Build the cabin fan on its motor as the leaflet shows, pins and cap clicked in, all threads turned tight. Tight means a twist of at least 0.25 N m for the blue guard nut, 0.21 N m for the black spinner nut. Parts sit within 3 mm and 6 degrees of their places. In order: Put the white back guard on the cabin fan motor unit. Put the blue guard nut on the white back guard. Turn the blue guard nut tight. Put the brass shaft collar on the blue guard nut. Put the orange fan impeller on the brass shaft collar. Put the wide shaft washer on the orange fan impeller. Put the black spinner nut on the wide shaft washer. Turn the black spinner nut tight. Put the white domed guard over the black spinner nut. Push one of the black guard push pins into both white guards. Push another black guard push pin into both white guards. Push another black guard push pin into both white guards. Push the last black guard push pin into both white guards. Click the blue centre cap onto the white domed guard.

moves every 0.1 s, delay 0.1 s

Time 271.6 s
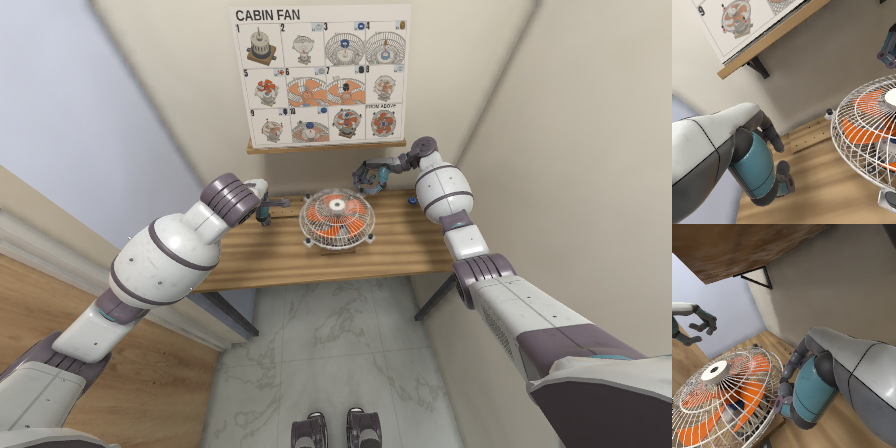C552 R523641400448566446427497568001t524542633i527571636m509556578e586622304 L446629362498599513522513403007t524461633i526422635m509445593e371621259 E495551

R500505500501500499500
R500506500501500499500
R499506500501500499500
R499505500t500508497i501493496
Rt500509497i502492496
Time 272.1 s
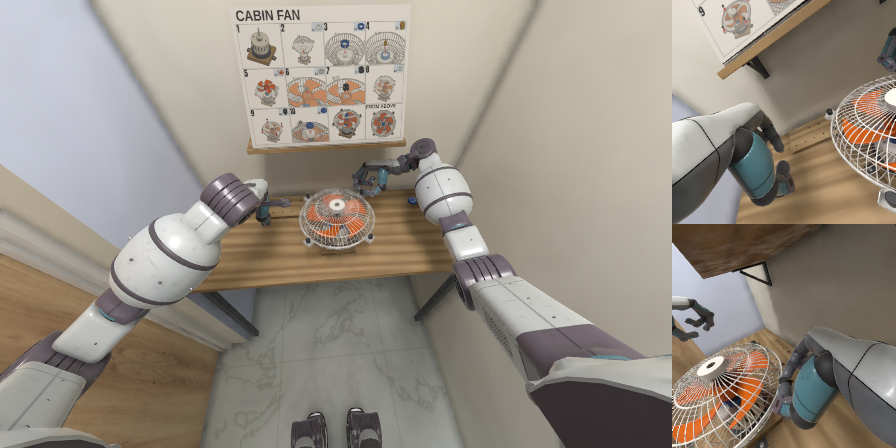C552 R523644401449568448427497568001t525542633i527571635m509556578e586623304 L446629362498599513522513403007t524461633i526422635m509445593e371621259 E495551

Rt500510496i502491496
Rt500512495i502490495
Rt501513495i502489494
Rt501513494
hold
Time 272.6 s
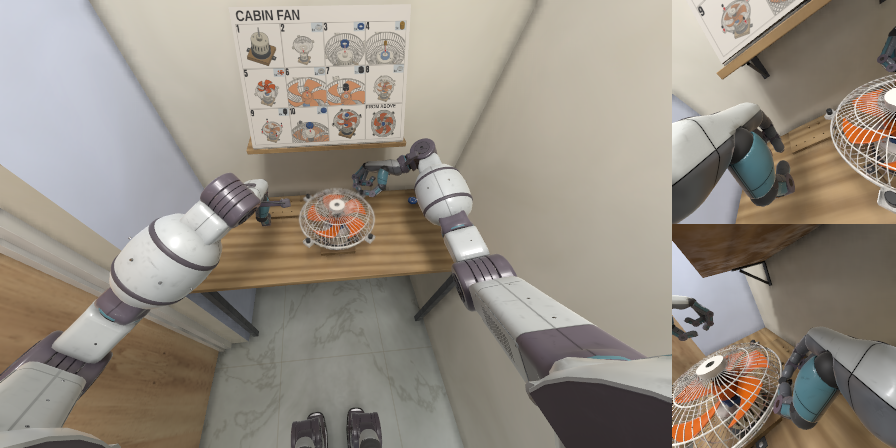C552 R523644401449568448427497568001t525542633i528571635m509556578e586623304 L446629362498599513522513403007t524461633i526422635m509445593e371621259 E495551

Ri501488493
hold
hold
R500501500t501510496i502491496
R500500500t500503499i501497499
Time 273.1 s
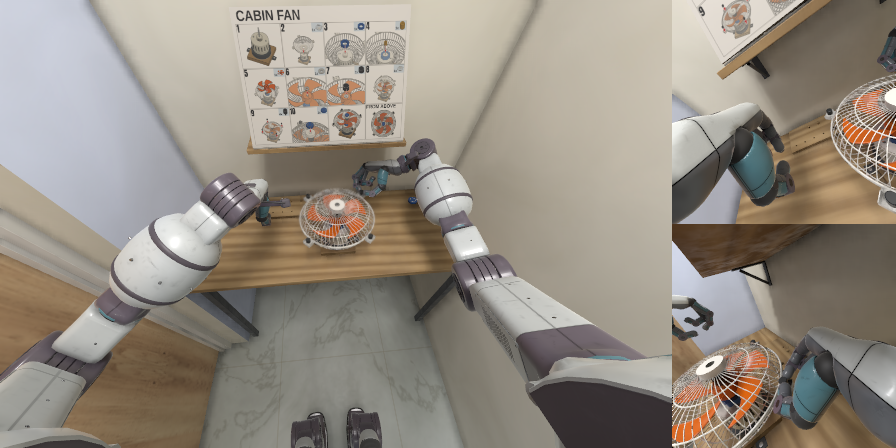C552 R523644401449568448427497568001t525542633i527571635m509556578e586623304 L446629362498599513522513403007t524461633i526422635m509445593e371621259 E495551

Rt500499500i500501500
R500499500
R501492498499500501500t500499500
R503486495497500502500t500499500i499501500
R506490491498500502500t500497500i499503500
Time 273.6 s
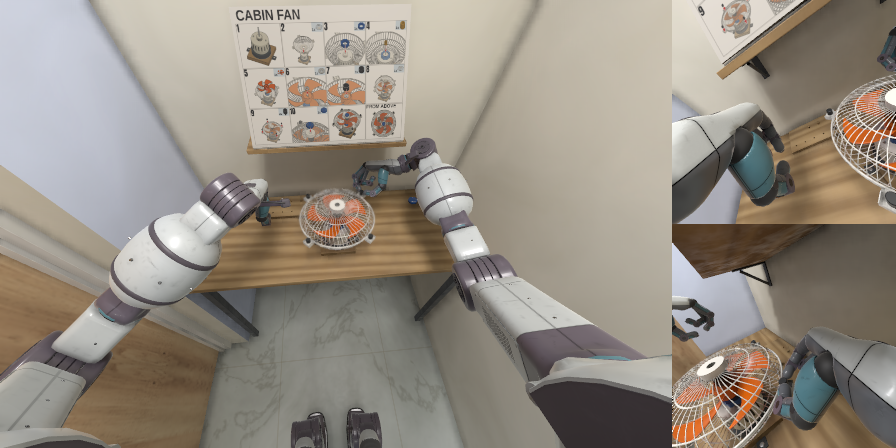C552 R523641400448567447427497568003t525541634i527572635m509556578e586622303 L446629362498599513522513403007t524461633i526422635m509445593e371621259 E495551

R508499488i499505500m500500501
R506506491t500498500m500499507
R502509497i500503500m500498509
R499514499i500502500m500500507
R498518498m500500504
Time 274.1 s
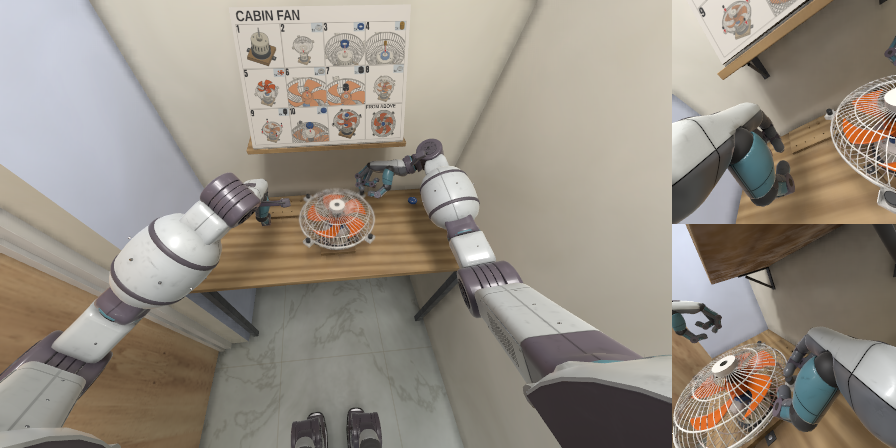C552 R526641397447566447427496568007t525538633i527576633m509554586e588624301 L446628362498599514522514403007t524461633i526422635m509445593e371621259 E495551

R498517498i498503503
R500513498i498504505
R501503500i497504505
R501497501i497504505
R500492501
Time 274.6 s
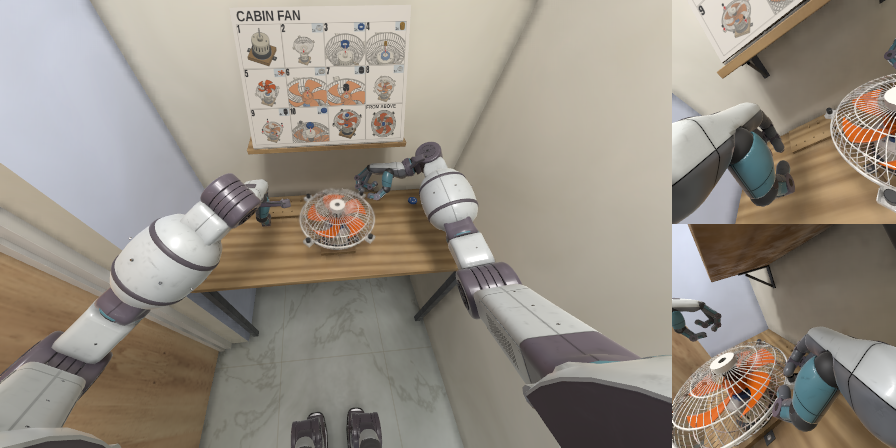C552 R526642396447566447427496568008t525538633i526577635m509554588e588625300 L446629362498599513522513403007t524461633i526422635m509445593e371621259 E495551

R499488501i498503503
R499490501i500500499m500500501
Rt499501500i500498498m500500503
Rm500500504
Ri500499499
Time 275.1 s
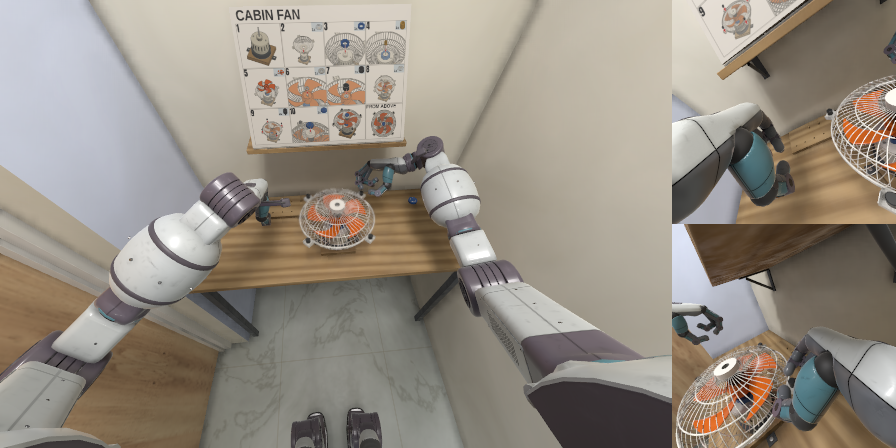C552 R526638397447566446427497568008t524538633i526579636m509554591e589624301 L446628362498599513522513403007t524461633i526422635m509445593e371621259 E495551

Ri500499499
Rm500500501
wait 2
R500507500
R501513500
R500514499
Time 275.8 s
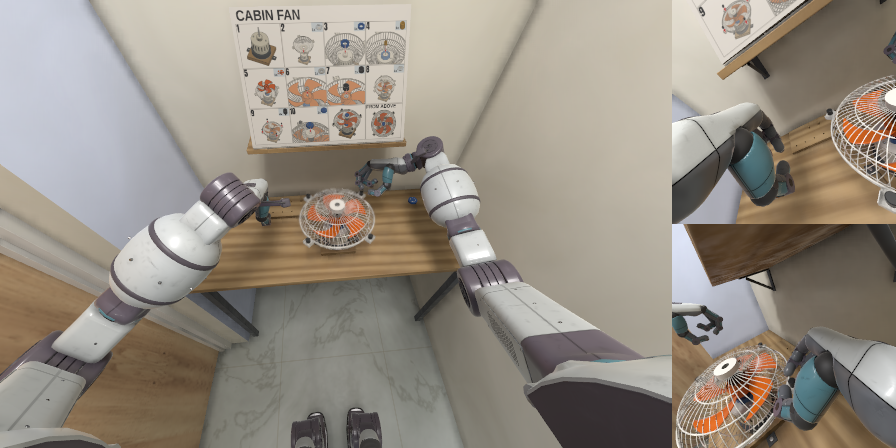C552 R526641397447566446427497568007t524539633i526578635m509554593e588624300 L446629362498599513522513403007t524461633i526422635m509445593e371621259 E495551

R499511499
R499508500
R499508500
R498507501i499502502
R498507501i499503503
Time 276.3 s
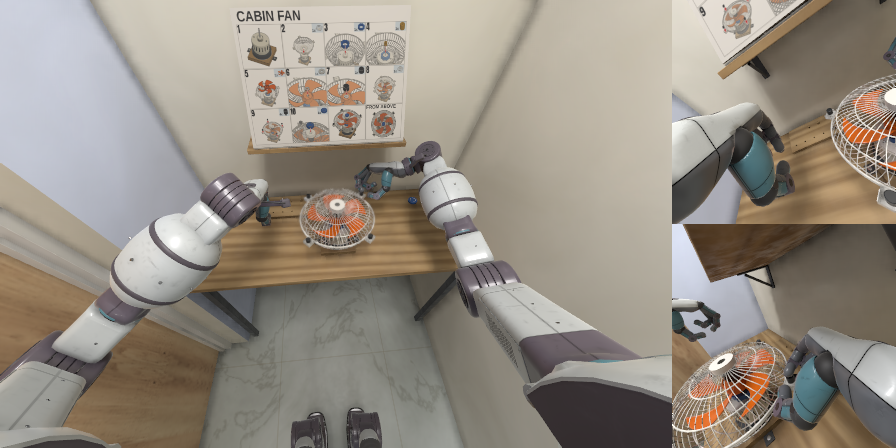C552 R525642398447566447427496568006t524539633i527576633m509554593e588625301 L446629362498599513522513403007t524461633i526422635m509445593e371621259 E495551

Ri499504504
R499506500
R500501500i498506505
R501495500
R500491500i498506504
R500489500
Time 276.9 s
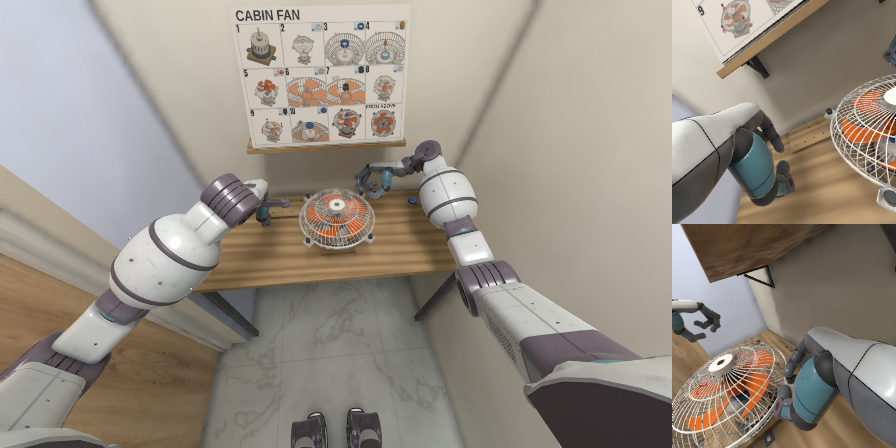C552 R525640397447566446427497568008t524539633i526580638m509554593e588624300 L446629362498599513522513403007t524461633i526422635m509445593e371621258 E495551

R500492500i500499499
Ri501497498
Ri501497498
Ri500498498
hold
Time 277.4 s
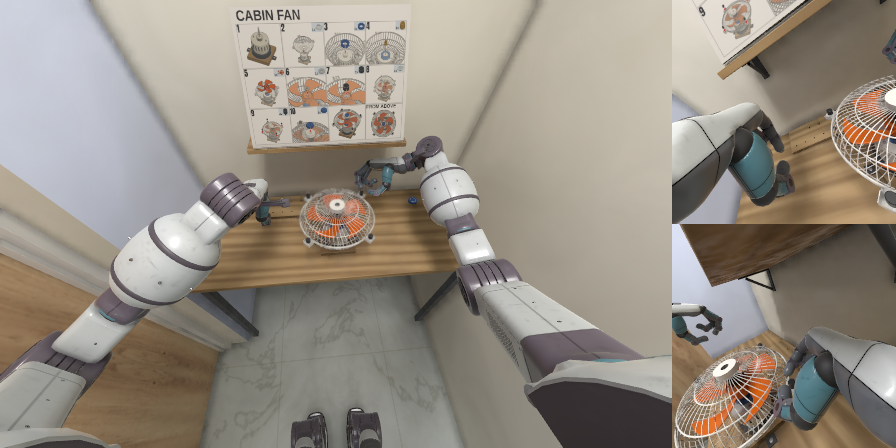C552 R525638397447566446427497568007t524539633i526578635m509554593e588624301 L446628362498599513522513403007t524461633i526422635m509445593e371621259 E495551

hold
hold
R507501504501501497500
R514502508503503495500
R521502511505504493500
R524504512506505492500
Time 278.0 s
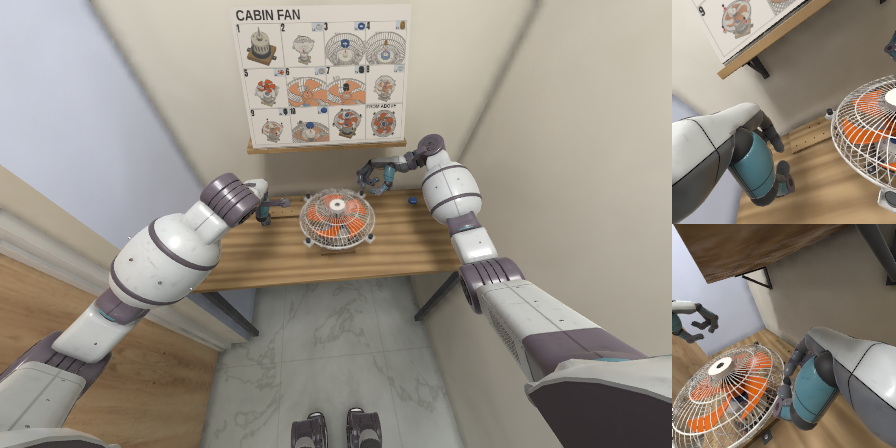C552 R529639400449570449429499570007t524539633i526578635m509554593e592622301 L446628362498599513522513403007t524461633i526422635m509445593e371621259 E495551

R521502511506504493500
R515502508504503495500
R507501505502502497500
hold
hold
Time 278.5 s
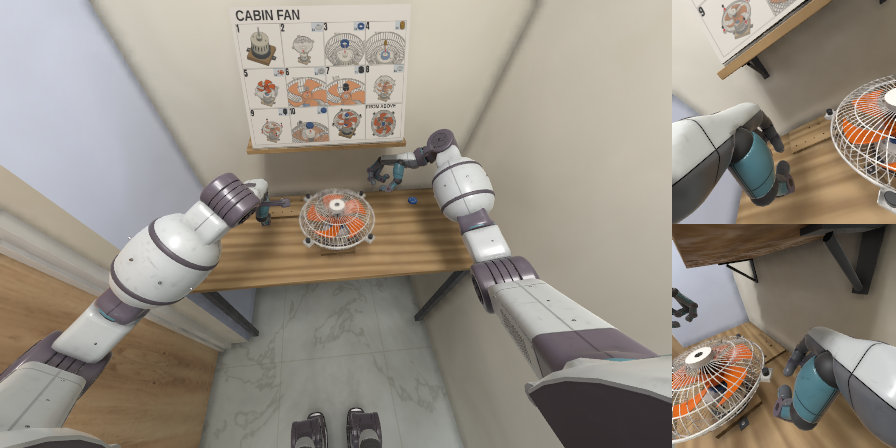C552 R537640405454578457433500574007t524539633i526578635m509554593e595620301 L446629362498599513522513403007t524461633i526422635m509445593e371621259 E495551

hold
Ri500500501
Rt500496505i499506507m499500505
Rt500482516i498520517m499503524
Rt501467520i501538518m498528550
Rt499457513i507540511m500567554
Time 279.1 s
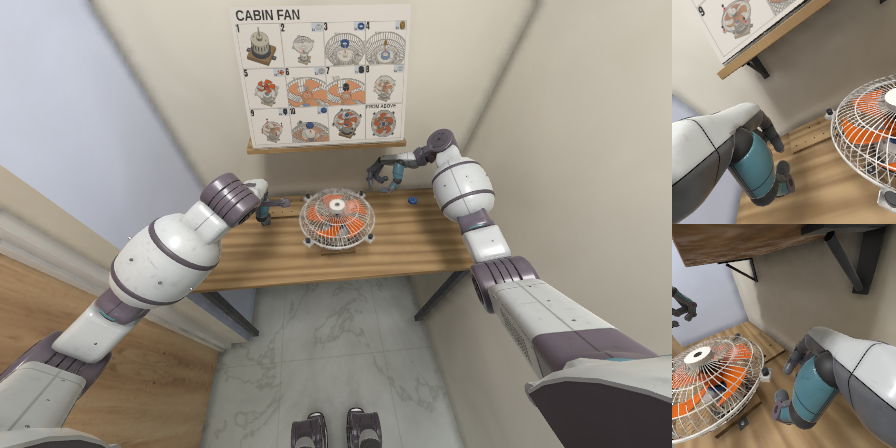C552 R537640404454578457433500574037t524522649i524599653m507558619e595620301 L446629362498599513522513403007t524461633i526422635m509445593e371621259 E495551

Rt498467503m501565535
Rt497480498i507510499
Rt498491498i503506498m502521500
hold
hold
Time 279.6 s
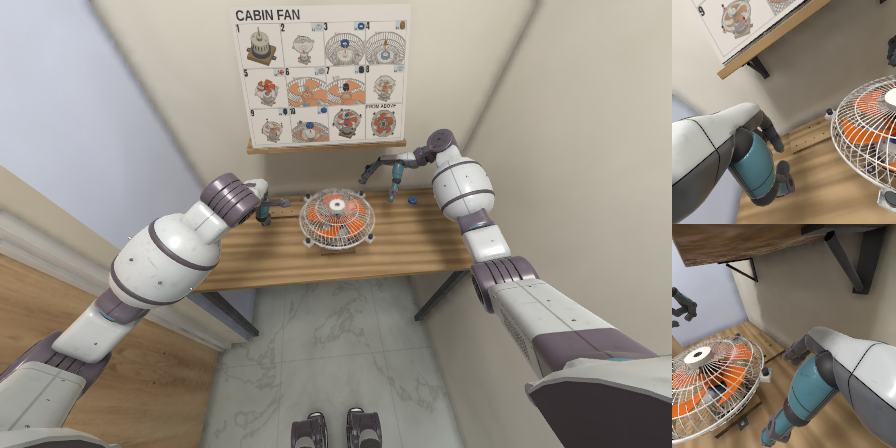C552 R537640404454578457433500574119t521487652i533625655m509629654e595620301 L446629362498599513522513403007t524461633i526422635m509445593e371621259 E495551

Rm500502500
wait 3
R502501500501500499500t500503501i501502499
R509504503502501497500t500509502i501498500m500496500
R517508507504503495500t500512501i500495499m500492500
R524511510506504492500t500513501i500495499m500490500
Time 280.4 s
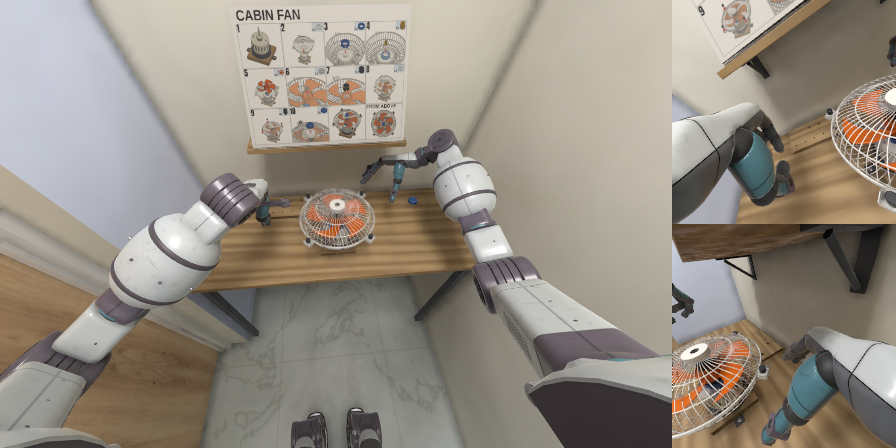C552 R543643407457582462435501576106t521497653i533620656m509625654e597620300 L446629362498599513522513403007t524461633i526422635m509445593e371621259 E495551

R527513512506505491500t500511500i500495498m500489500
R528513512507505490500t500510500i500494499m500489500
R528514512507505490500t500511500i500492500m500489500
R528513512507506490500t500511500i500490500m500489500
R528513512507506490500t500510500i500489500m500489500
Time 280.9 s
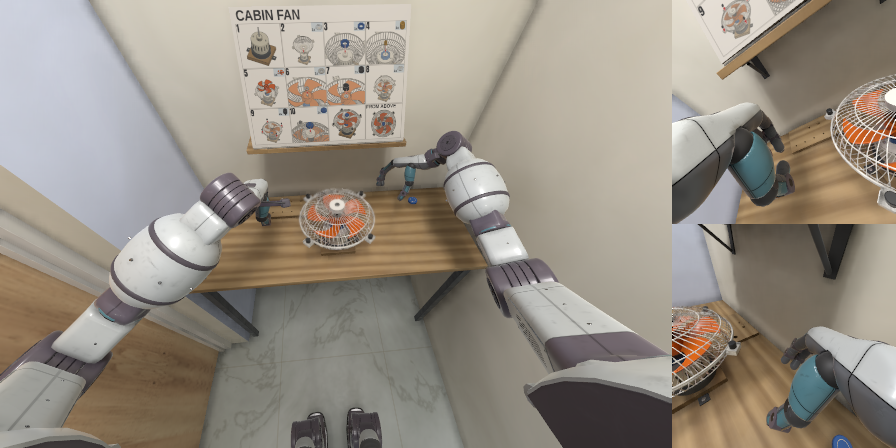C552 R559650414470592476443503582075t521513653i533608655m509608654e604619298 L446629362498599513522513403007t524461633i526422635m509445593e371621259 E495551

R528514512507505490500t500509500i500489500m500489500
R527514512507505490500t500509500i500489500m500489500
R527514512507505490500t500508500i500489500m500489500
R528514512507505490500t500499500i500499500m500499500
R528514512507505490500t501507499i500496499m500496499
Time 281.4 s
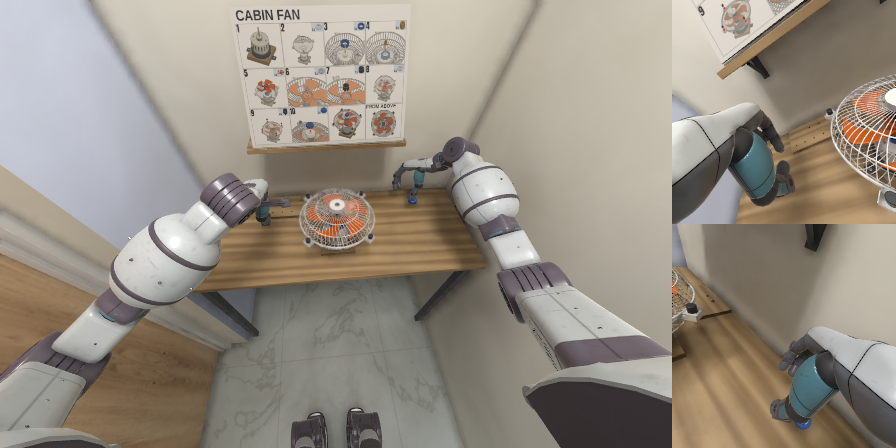C552 R575658421486599490451502587053t521522654i533595655m509595654e609618295 L446629362498599513522513403007t524461633i526422635m509445593e371621259 E495551

R527515512507505490500t500499500i500498500m500498500
R525516512507505490500t500499500i500499500m500499500
R522518510506504491500t500506499i500496500m500497500
R514519506504503494500t500501500i500499500m500499500
R506519502t500503500
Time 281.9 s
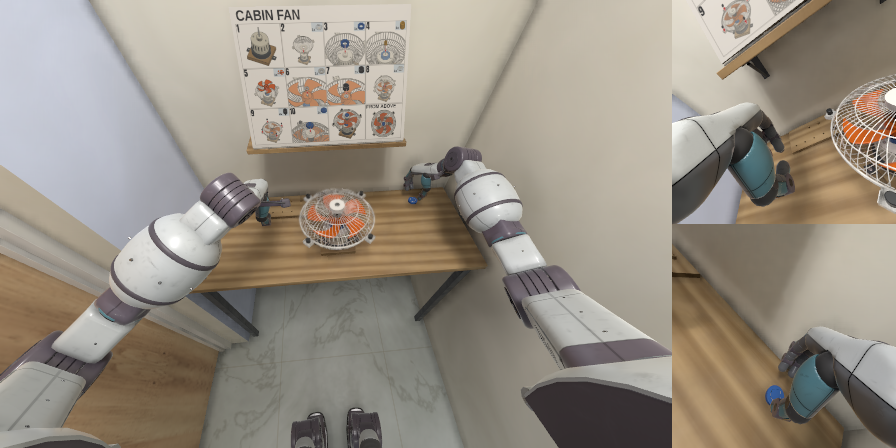C552 R586667426499600499458500591044t522527653i533591654m509591654e610618293 L446629362498599513522513403007t524461633i526422635m509445593e371621259 E495551

R501512501t500508499i500496499m500496499
R500504500t500499500i500499500m500499500
hold
hold
hold
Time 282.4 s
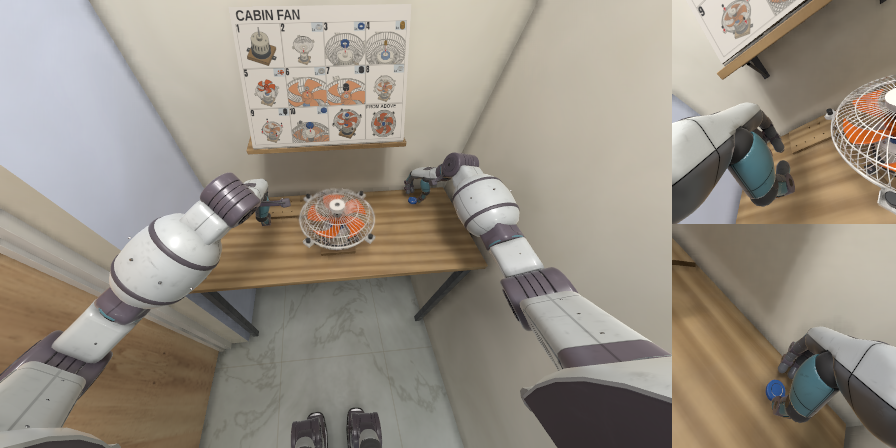C552 R586670427500600500458500591044t521525653i533590654m509590654e610619292 L446629362498599513522513403007t524461633i526422635m509445593e371621259 E495551

hold
hold
R500506500
R500513500
R500515500
R500513500
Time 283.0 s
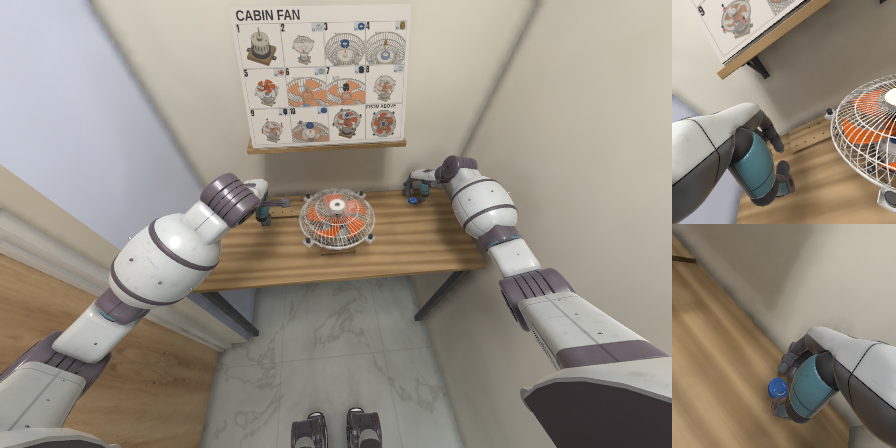C552 R586674426500600500458500591045t521525653i533590654m509590654e609620292 L446629362498599513522513403007t524461633i526422635m509445593e371621259 E495551

R499510500501500500500
R499508500
hold
hold
hold
hold
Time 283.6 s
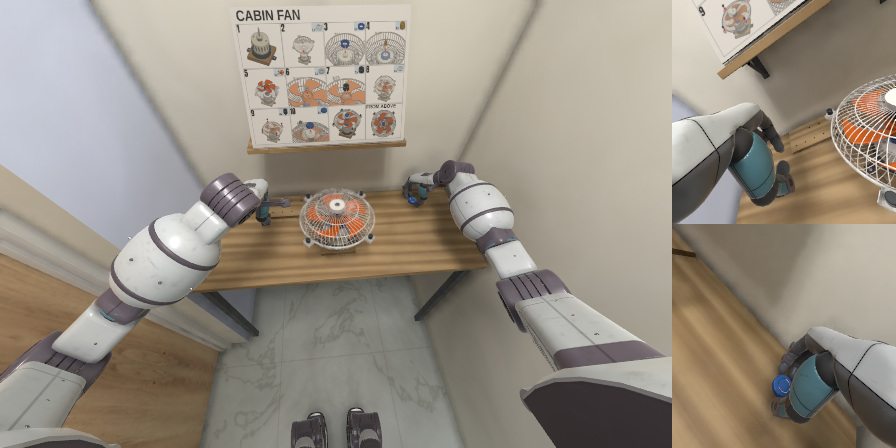C552 R586677427500600500458500591045t521525653i533590654m509590654e608621292 L446629362498599513522513403007t524461633i526422635m509445593e371621259 E495551

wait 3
R500500500t500503500i500497500m500497500
R500499500t500504500i500496500m500496500
Rt500504500i500496500m500496500
R501499500t500504500i500496500m500496500
Rt500504500i500496500m500496500
Ri500496500m500496500
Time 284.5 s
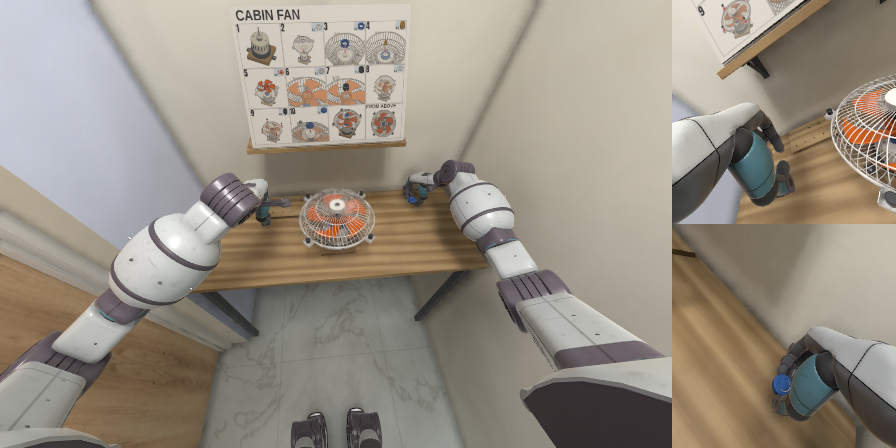C552 R586676427500600501458500591034t522530653i533584655m509584654e608621292 L446629362498599513522513403007t524461633i526422635m509445593e371621259 E495551

Rt499500500i500501500m500501500
Rt500506499i500499499m500499499
Rt501511498i500496499m500496499
R499499500t501514497i499493499m500494498
R500497500t501512497m500494498
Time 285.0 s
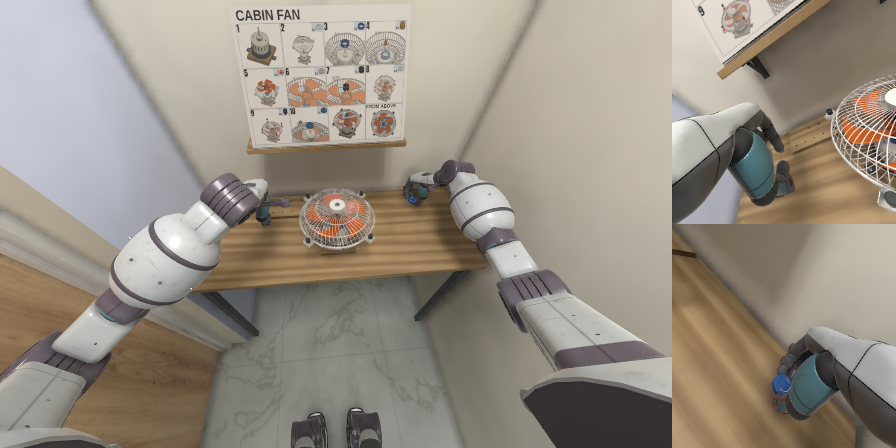C552 R586676427500600501458500591032t522532653i534584655m509584654e608621292 L446629362498599513522513403007t524461633i526422635m509445593e371621259 E495551

R500494500t501513497i499492498m500492498
R500492500
R500490500
R500489500
R500488500
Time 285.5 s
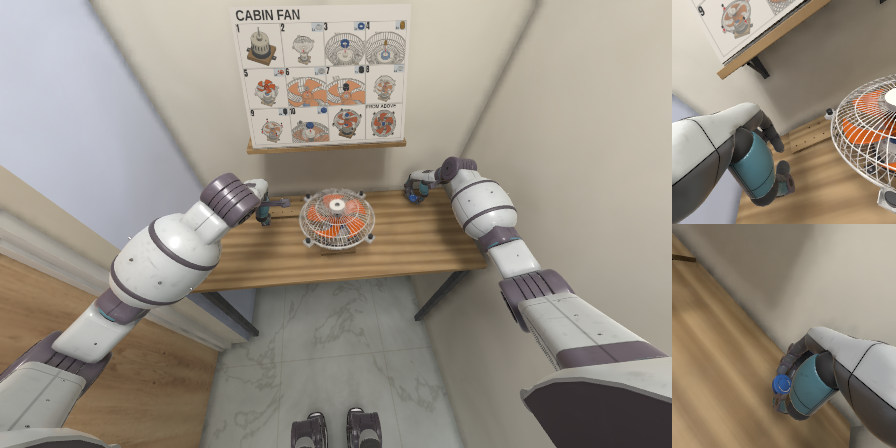C552 R586671427500600501458499591032t522532653i534583654m509584654e609620292 L446629362498599513522513403007t524461633i526422635m509445593e371621259 E495551

hold
R500497500
hold
hold
R492495498500502500500
R482489495500505500500
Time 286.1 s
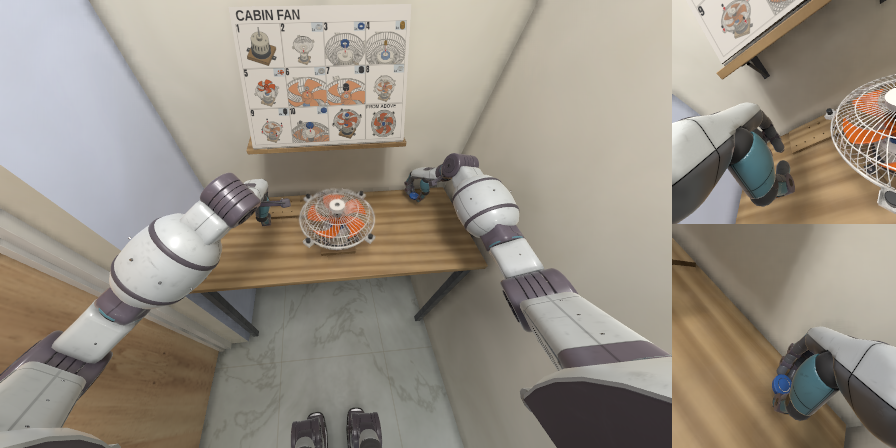C552 R586670426500600500458500591032t522532653i534583654m509584654e610620291 L446629362498599513522513403007t524461633i526422635m509445593e371621258 E495551

R471483491500507500500
R464478488500508500500
R462475484500507500500
R464474479499504500500
R468475472499500500500
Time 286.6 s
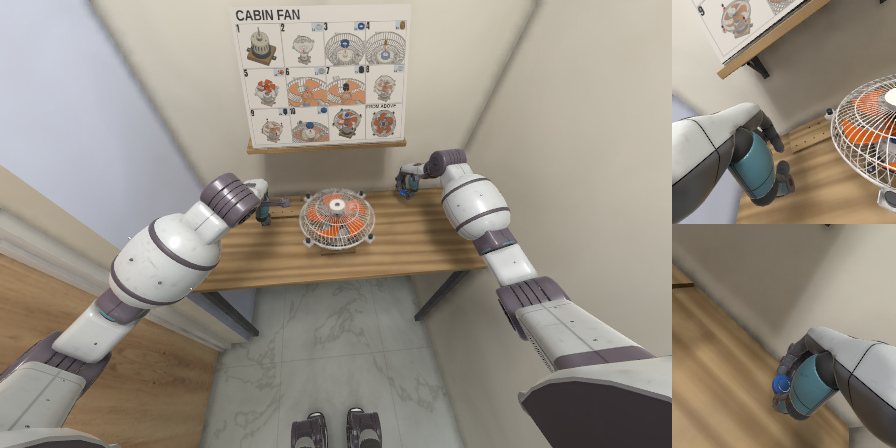C552 R569658420500600501470499595032t522532653i534583654m509583654e608625287 L446629362498599513522513403007t524461633i526422635m509445593e371621259 E495551

R471473468500496500500
R473473465500494501500
R474473464500494501500
R474474465500494501500
R473474466500493501500
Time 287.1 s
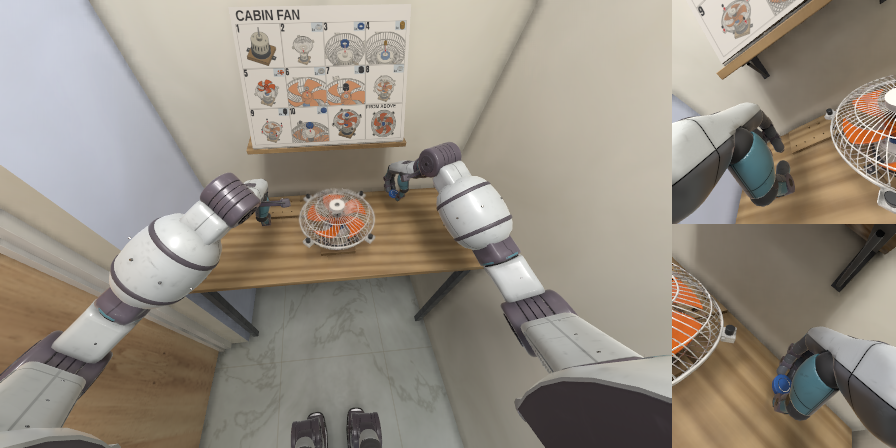C552 R551642400499600503462497592032t522532653i534583654m509583654e611627280 L446629362498599513522513403007t524461633i526422635m509445593e371621259 E495551

R471474466500493501500
R470474467500494501500
R468474469500494501500
R465475472500493501500t502514497i499494499e490503507
R461478476499492500500e484503512
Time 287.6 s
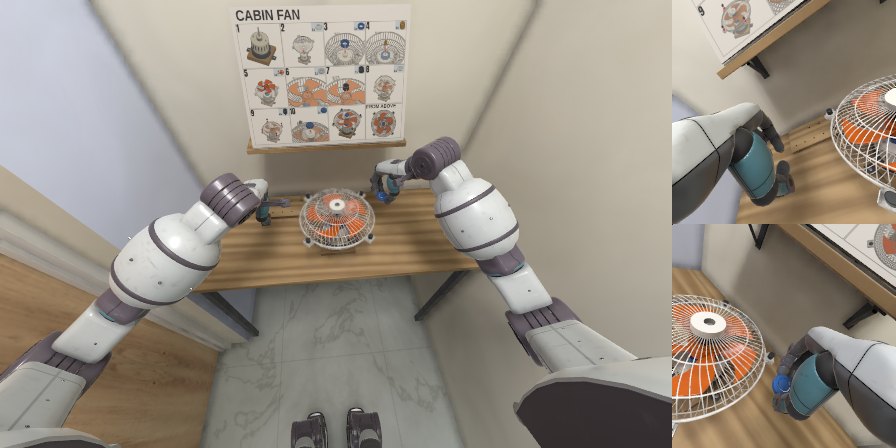C552 R536630384498600505453495588032t522532653i534583654m509583654e610629279 L446629362498599513522513403007t524461633i526422635m509445593e371621259 E495551

R457480480499492500500e481501516
R454482484499492500500e477500519
R452489488499493500500e474502520
R453496492499493500500e472503519
R458500496499493500500
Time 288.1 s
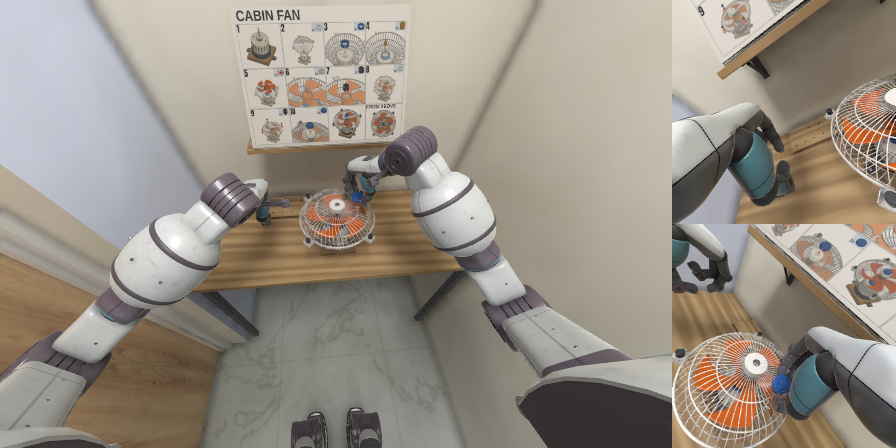C552 R510621375498600504440496580032t522532653i534584655m509583654e597629289 L446629362498599513522513403007t524461633i526422635m509445593e371621259 E495551

R471505498
R484509499500498501500
R494507499
R499502500
hold
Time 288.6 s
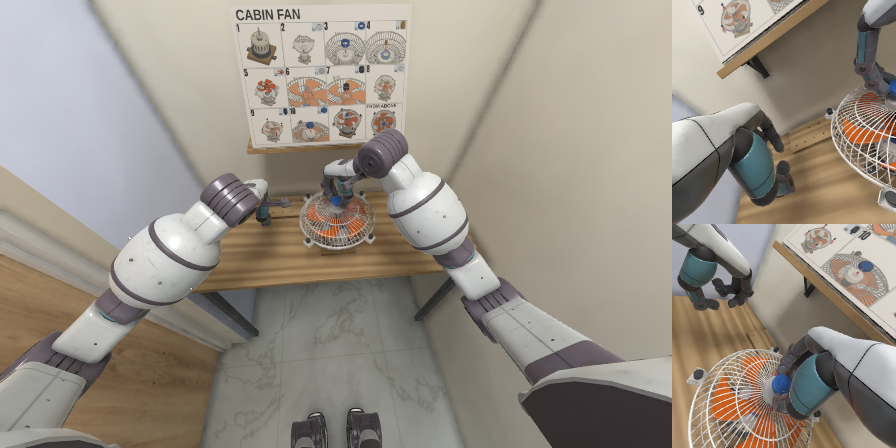C552 R501624374497600503437496577032t522532653i534584655m509583654e592631290 L446628362498599513522513403007t524461633i526422635m509445593e371621259 E495551

hold
hold
hold
hold
R501502499499500500500
R500503498498499501500
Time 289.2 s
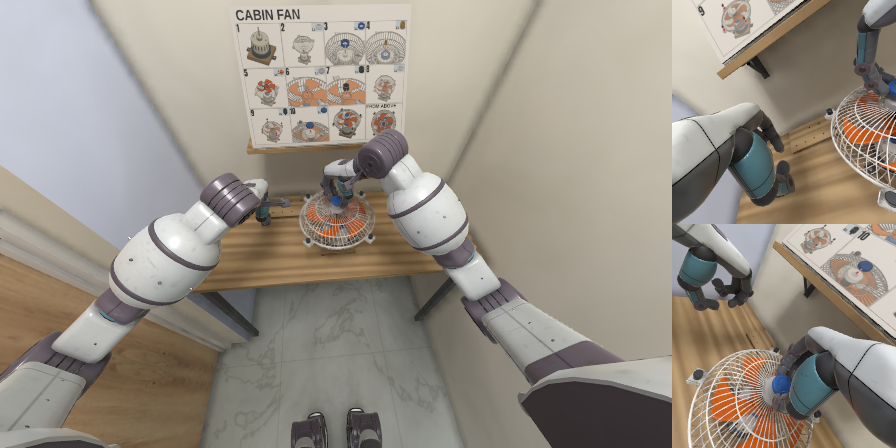C552 R501624374497600503437496577032t522532653i534584655m509583654e592631290 L446628362498599513522513403007t524461633i526422635m509445593e371621259 E495551

R500505499
R500506500
R500505500
hold
hold
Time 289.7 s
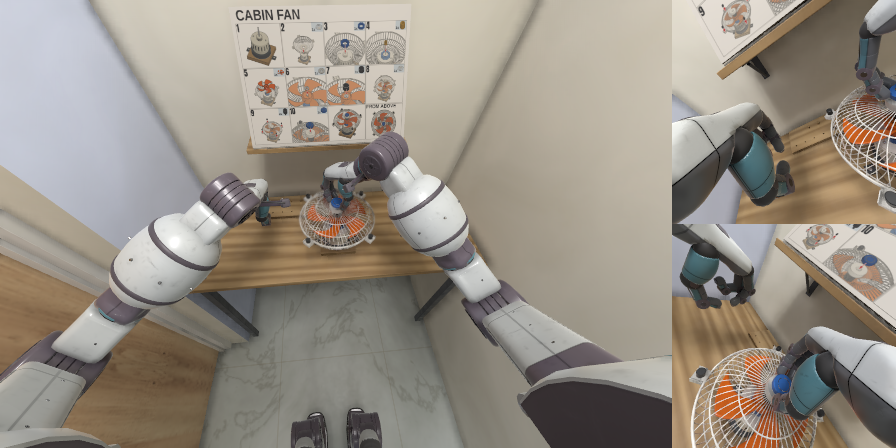C552 R501626374496600502436496577032t522532653i534583655m509583654e592631289 L446629362498599513522513403007t524461633i526422635m509445593e371621259 E495551

hold
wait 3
R501501500t500507499i500497499m500497499
R501500500t500499500i500499500m500499500
Ri500501500m500501500
hold
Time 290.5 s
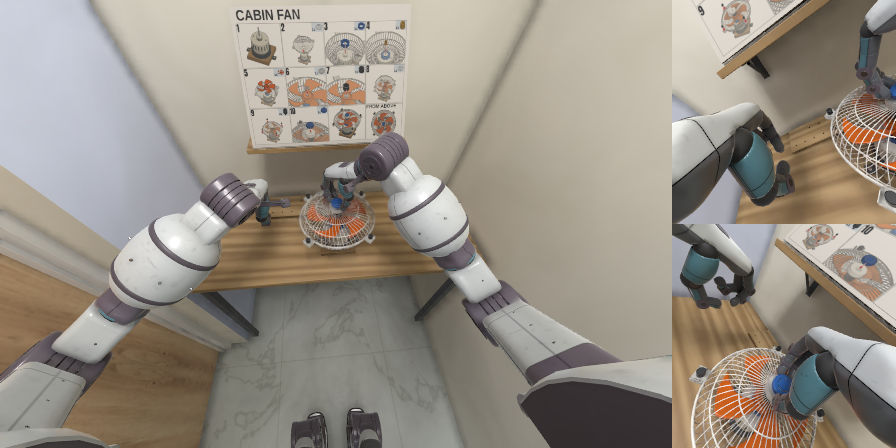C552 R501626374496600502436496577034t522530653i534584655m509584654e593631289 L446629362498599513522513403007t524461633i526422635m509445593e371621259 E495551

R500500500t500500499i500501500m500501500
R500498500t500499500i500502500m500501500
R500490500499500498500t500495500i500506500m500506500
R500482499498500496500t500493500i500508500m500509500
R506485491t499495500i500505500m500507500
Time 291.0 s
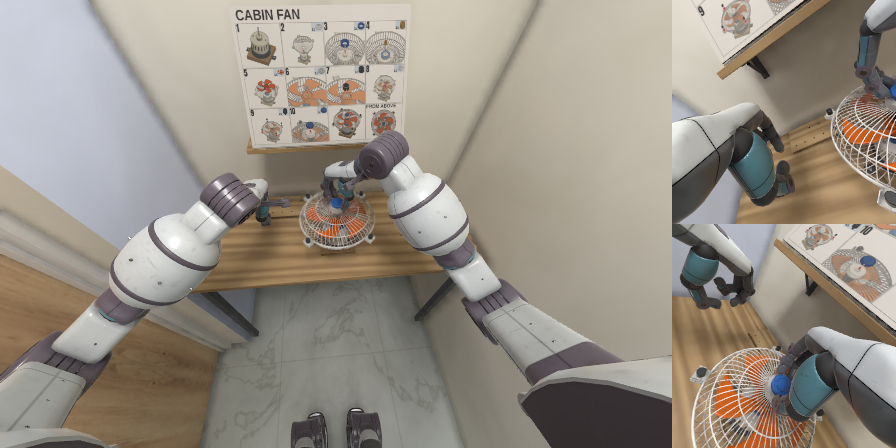C552 R501622373499600500436499577044t522526653i534590655m509590654e591629293 L446628362498599513522514403007t524461633i526422635m509445593e371621259 E495551

R513494483t499498500m500503500
R513501484500500499500
R508503491
R503508496
R500511499
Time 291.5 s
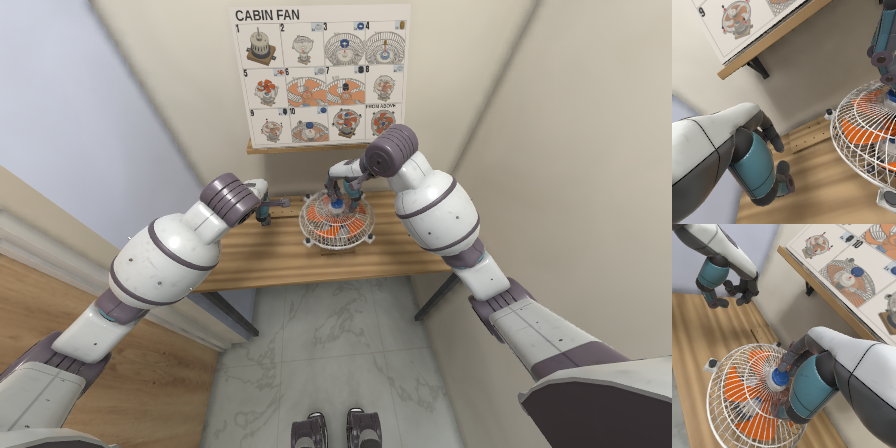C552 R506621368500600500436500577049t521523653i534592655m509593654e596630289 L446628362498599513522514403007t524461633i526422635m509445593e371621259 E495551

R500510501
R500509500
R501509500
R501507500
R500500500i500501500m499500501
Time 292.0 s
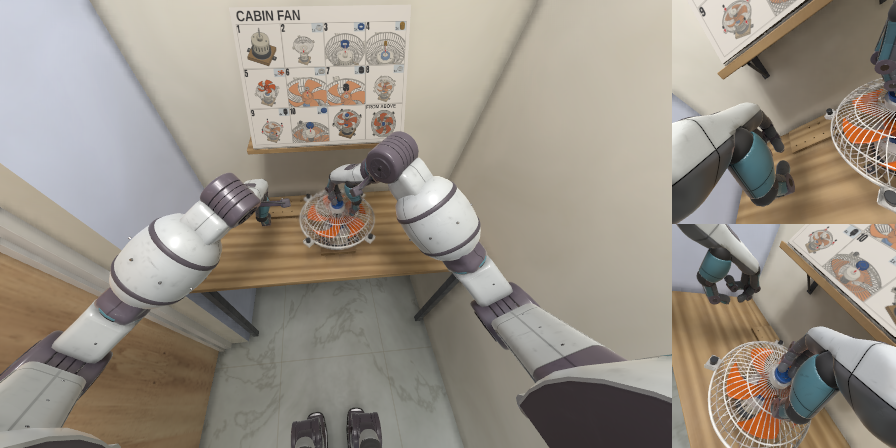C552 R506623368499600501436499577048t521523653i534591654m509592654e597631288 L446629362498599513522513403007t524461633i526422635m509445593e371621259 E495551

R500492501
R500485501i499501500
R500482500
R499490499m501500500
Ri501500500
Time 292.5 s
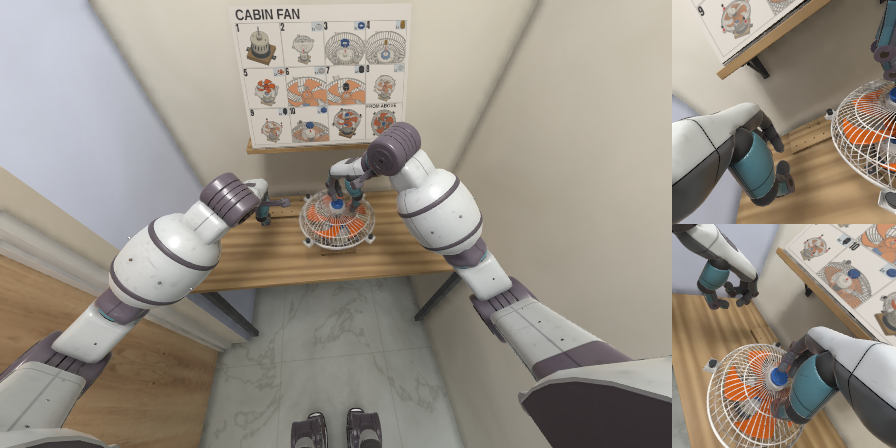C552 R506618367500600500436500577049t521523653i533593654m508592655e596628291 L446628362498599513522513403007t524461633i526422635m509445593e371621259 E495551

hold
hold
hold
hold
hold
R506498497501504501500t500497500i500503500m500504500
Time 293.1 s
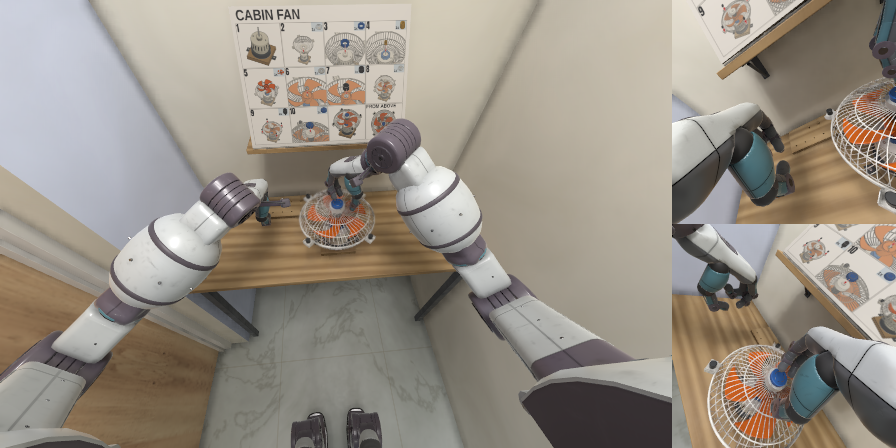C552 R506617367501600500436500577049t521523653i534593654m509592655e596628291 L446628362498599513522513403007t524461633i526422635m509445593e371621259 E495551

R513496495502508501500t500493500i500507500m500507500
R520495491503512501500t500490500i500510500m500510500
R524494488504515501500t500488500i500511500m500511500
R526493487504516501500t500488500i500511500m500511500
R527493487504517501500t500489500i500511500m500511500
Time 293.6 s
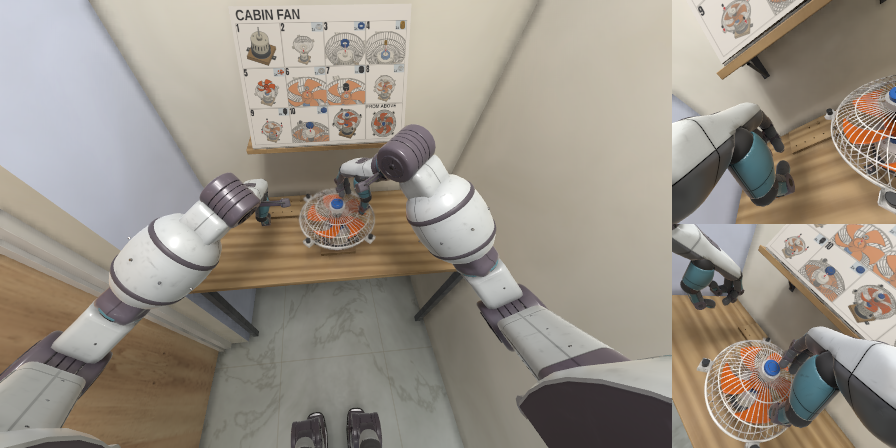C552 R515615363499600505453495588072t521512653i534604654m510604655e602631283 L446628362498599513522513403007t524461633i526422635m509445593e371621258 E495551

R526493488504517501500
R524494489504515501500t500496500
R519495492503511500500
R513497494502508500500
R506499497
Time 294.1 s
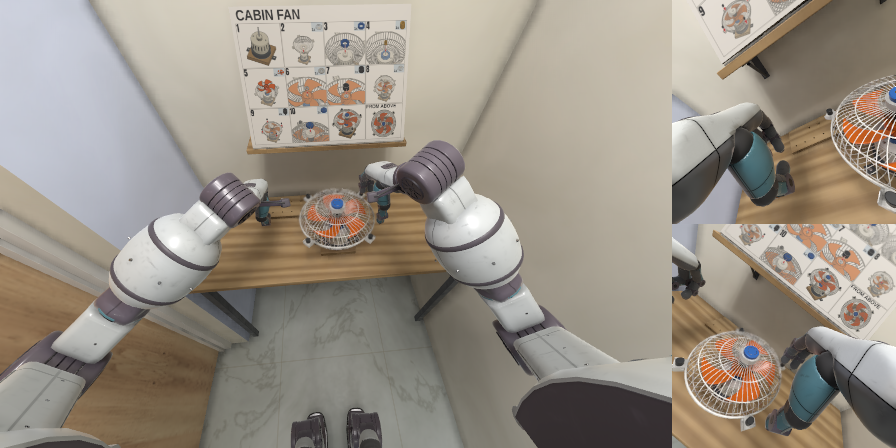C552 R527611358498599513477487597090t521503653i534613655m510613655e607633274 L446628362498599513522513403007t524461633i526422635m509445593e371621259 E495551

R501501499500501499500
hold
hold
hold
hold
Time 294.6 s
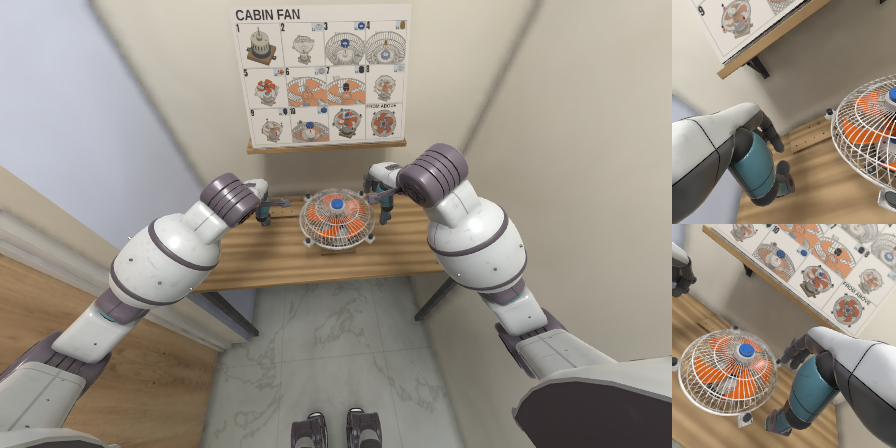C552 R528611357499599513480487597090t521503653i534613655m510613655e607633274 L446629362498599513522513403007t524461633i526422635m509445593e371621258 E495551

hold
hold
hold
hold
hold
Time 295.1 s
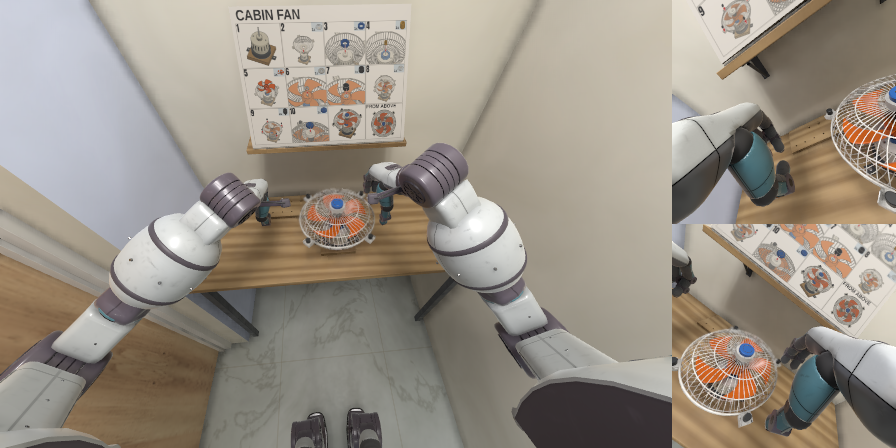C552 R528611357499599513479487597090t521503653i534613655m510613655e607633274 L446629362498599513522513403007t524461633i526422635m509445593e371621259 E495551

hold
hold
hold
hold
hold
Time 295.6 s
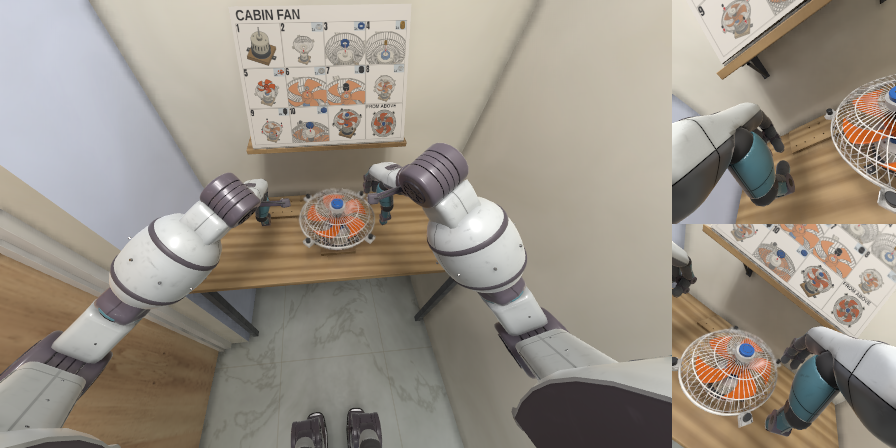C552 R528611357499599513479487597090t521503653i534613655m510613655e607633274 L446629362498599513522513403007t524461633i526422635m509445593e371621259 E495551

done
